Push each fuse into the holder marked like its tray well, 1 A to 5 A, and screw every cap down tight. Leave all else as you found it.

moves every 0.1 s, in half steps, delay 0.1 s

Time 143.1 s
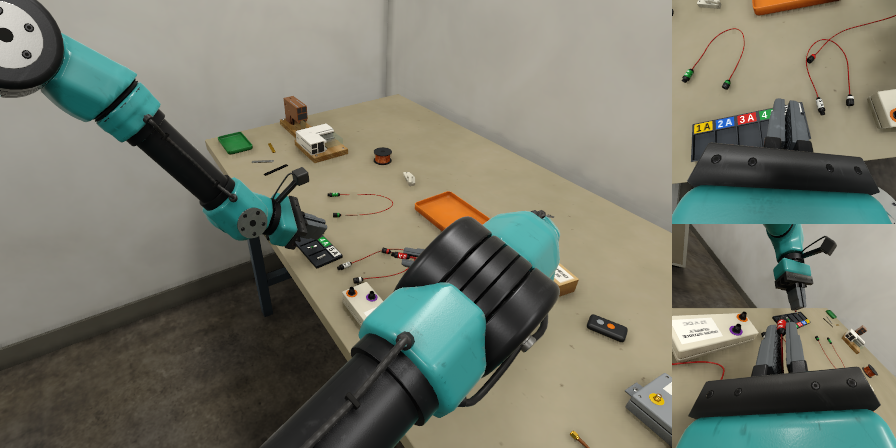C536 R524627398406500533524429567009 L488633426578553532520527406004

L569462406548550500500
L566466413545546498500
L561470420539540496500
L553480439529530498500
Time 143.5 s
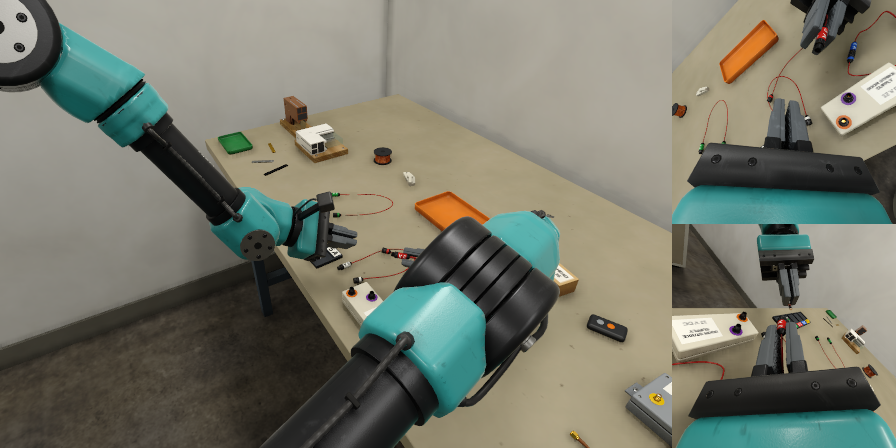C536 R524627398406500533524429567009 L503624406587545519487559420004

L544490460518518499500
L531498478
L517500490502502499500
hold
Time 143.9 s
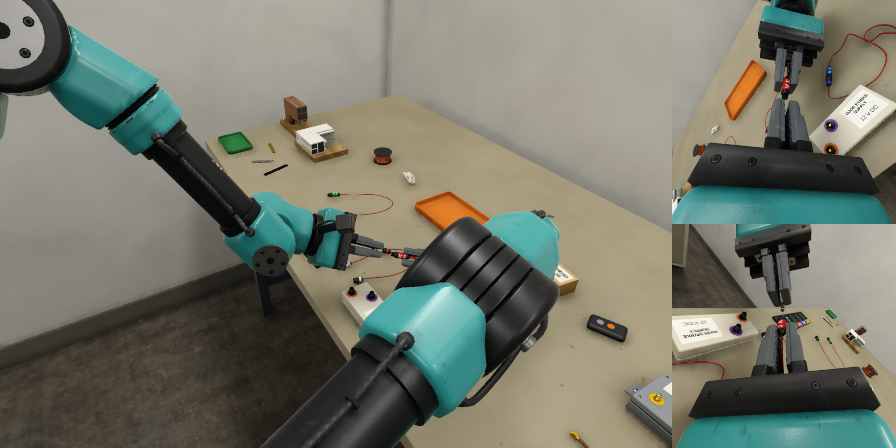C536 R524627398406500533524429567009 L514622396590542512476571433004

hold
hold
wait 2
L503502501
L506502499
